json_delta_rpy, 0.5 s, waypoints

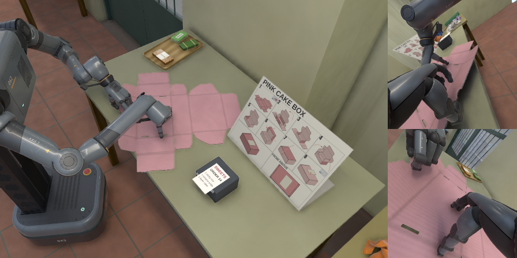R 613 -31 16, 3 3 -100, 10 99 3, 96, tips 16 -11 122, 28 100 125, 6 103 123, -18 103 121. L 449 43 40, 10 -8 -99, -76 64 -13, 30, tips 18 -14 109, 27 -77 109, 6 -44 75, -13 -40 66. Base. Camera 655 -960 1107, 7 63 -77, 99 -10 0

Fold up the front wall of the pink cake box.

{"right": {"position": {"x": -2.8, "y": -3.2, "z": -24.1}, "rotation": {"roll": -1.6, "pitch": 1.8, "yaw": 0.6}, "grip": 0.84, "thumb": {"thumb_x": 1.0, "thumb_y": 3.0, "thumb_z": 1.0}, "index": {"index_x": 0.0, "index_y": 2.0, "index_z": -1.0}, "middle": {"middle_x": 0.0, "middle_y": -0.2, "middle_z": 1.7}, "ring": {"ring_x": -0.4, "ring_y": 0.0, "ring_z": 0.0}}, "left": {"position": {"x": 42.5, "y": 0.3, "z": 37.2}, "rotation": {"roll": -7.6, "pitch": -8.7, "yaw": 0.4}, "grip": 0.26, "thumb": {"thumb_x": -2.7, "thumb_y": -4.2, "thumb_z": -2.4}, "index": {"index_x": -0.2, "index_y": -0.2, "index_z": 0.0}, "middle": {"middle_x": 0.0, "middle_y": -0.2, "middle_z": 0.4}, "ring": {"ring_x": 0.0, "ring_y": -0.1, "ring_z": 0.0}}}
